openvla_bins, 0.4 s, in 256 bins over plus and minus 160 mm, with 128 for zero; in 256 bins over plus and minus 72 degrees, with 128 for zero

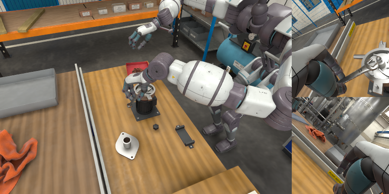R -58 -318 1177, -47 70 54, -74 2 -67, 27, tips 21 34 153, 29 81 154, 5 82 155. L -48 -2 900, -5 74 67, 90 33 -29, 10, tips 21 -43 153, 29 -73 155, 5 -73 154. Base. Camera 1528, 2 -73 -68

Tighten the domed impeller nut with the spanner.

128 128 128 128 128 128 58 128 128 128 128 128 128 128 128 128 123 137 139 128 129 129 0 128 128 128 128 128 128 128 128 128 128 128 128
